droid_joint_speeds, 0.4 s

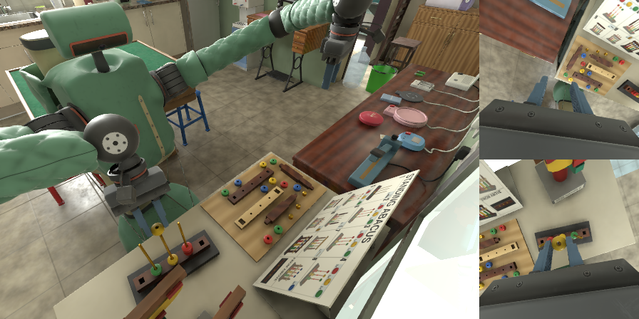R joints 135 59 -112 135 -85 87 91, 578 -253 221, 35 -12 -93, -32 -95 0, 27. L joints 123 54 -95 99 113 -108 48, 716 330 364, 0 0 -100, 0 -100 0, 44. Torso joints 450. Camera 877 -355 675, -41 58 -70, 81 58 0

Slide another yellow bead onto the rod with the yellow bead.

[-0.08, 0.01, -0.03, 0.05, -0.10, -0.04, 0.05, 0.99, 0.00, 0.00, 0.00, 0.00, 0.00, 0.00, 0.00, 0.60, 0.000]
